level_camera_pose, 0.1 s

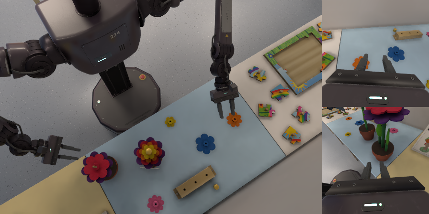R -349 1006 79, 81 58 -12, -15 0 -99, 24. L 302 1027 258, 23 56 -79, -96 0 -28, 44. Base. Camera 1127, 0 96 27, 100 0 0
R413751270581558488485500401024 L575757315523556421404500472044 B500500500

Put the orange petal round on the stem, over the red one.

L585764317532556424408500462044
